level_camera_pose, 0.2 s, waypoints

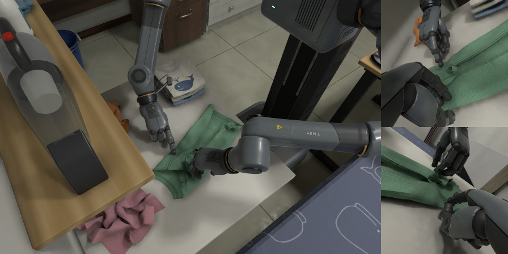R -87 755 478, 8 98 -18, 35 -19 -92, 0, tips 35 78 94, 30 110 120, 6 40 65, -13 37 59. L 54 725 354, 0 100 1, 91 1 -41, 16, tips 17 -30 123, 25 -63 125, 6 -63 124, -14 -63 121. Base. Camera 1496, 0 82 57, 100 0 0
R478689370508598482535481408000t500500500i500500500m500500500r500500500 L514681338500600501591501459016t500500500i500500500m500500500r500500500 B500500500

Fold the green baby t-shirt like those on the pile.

R478690370507598484535482408000i499492502 L515679337501600501591500459018t500501500i500499500m500499500r500499500
